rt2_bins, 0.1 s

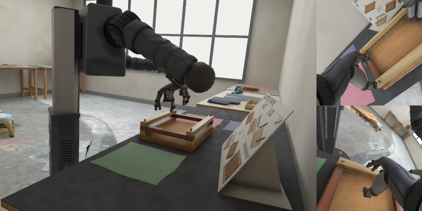R 316 -124 939, 0 0 -100, -31 95 0, 65, tips 10 6 121, 28 87 128, 1 85 127, -10 40 65, -22 39 59. L 501 27 942, 0 0 -100, -44 90 0, 65, tips 14 -7 123, 26 -86 126, 5 -87 126, -10 -41 63, -21 -39 59. Base. Camera -252 -1047 1160, 49 85 -19, 87 -49 8

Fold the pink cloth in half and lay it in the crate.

0 147 124 129 128 128 108 79 128 128 128 128 128 128 129 128 128 128 128 128 128 128 128 136 126 129 128 128 149 81 128 128 128 128 128 128 128 128 128 128 128 129 128 128 128 128 128 128
